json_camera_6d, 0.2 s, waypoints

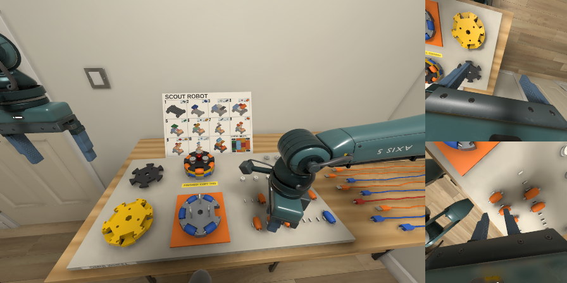R 147 191 352, -1 84 55, 29 -52 80, 32. L -347 34 329, 0 85 53, -100 4 -6, 110. Base. Head -4 32. Camera 426, 0 -85 -53
{"right": {"position": [0.147, 0.191, 0.352], "rotation": [-0.956, -0.167, 0.242, 0.294, -0.519, 0.802], "gripper": 0.032}, "left": {"position": [-0.347, 0.034, 0.329], "rotation": [0.070, 0.531, -0.845, -0.998, 0.039, -0.059], "gripper": 0.110}, "base": [0.000, 0.000, 0.000], "head": [-0.069, 0.561]}

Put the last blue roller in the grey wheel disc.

{"right": {"position": [0.202, 0.189, 0.360], "rotation": [-0.798, -0.319, 0.510, 0.602, -0.431, 0.672], "gripper": 0.032}, "left": {"position": [-0.347, 0.034, 0.328], "rotation": [0.070, 0.531, -0.844, -0.998, 0.038, -0.059], "gripper": 0.110}, "base": [0.000, 0.000, 0.000], "head": [-0.067, 0.564]}
